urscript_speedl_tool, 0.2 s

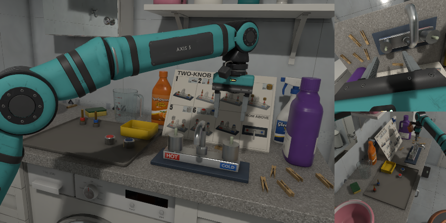R 193 201 734, -1 100 0, -95 -1 33, 65. Camera 381, 1 26 97, 100 -4 0

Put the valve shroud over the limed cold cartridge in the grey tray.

speedl(in_tool([0.001, -0.021, 0.189, 0.00, 0.00, 0.00]), a=5)
rq_move(104)
